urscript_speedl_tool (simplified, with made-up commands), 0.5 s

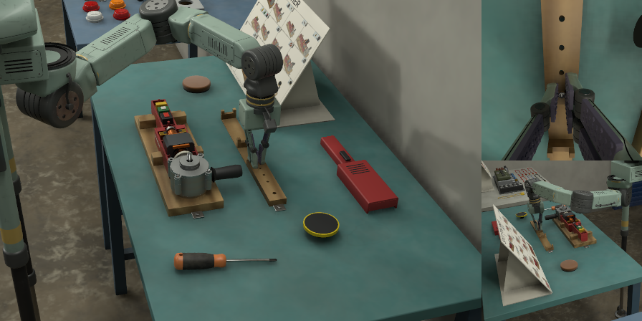R 66 941 1443, 0 100 0, -96 0 -30, 8. Base. Camera 974, 2 55 83, 100 -3 0

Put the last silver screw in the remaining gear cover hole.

speedl(in_tool([0.003, 0.018, -0.066, 0.00, 0.00, -0.05]), a=5)
rq_move(255)
set_base([0.000, 0.000, 0.000])
